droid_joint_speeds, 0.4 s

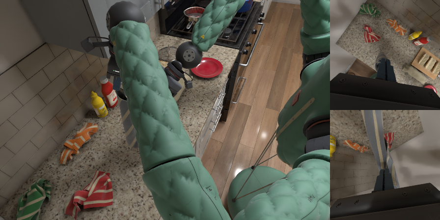R joints 157 -1 -137 114 29 -6 -45, 680 237 815, 54 59 -59, -74 67 0, 2. L joints 131 51 -100 104 100 -98 66, 740 298 933, 33 10 -94, 27 -96 0, 2. Torso joints 680. Base. Camera 411 681 1366, 27 -58 -76, -94 -33 -8

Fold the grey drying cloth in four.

[0.21, -0.07, -0.22, -0.15, -0.08, 0.76, -0.05, 1.00, 0.00, 0.06, 0.02, 0.06, 0.00, 0.12, -0.29, 0.99, -0.001, 0.000, 0.000, 0.000]
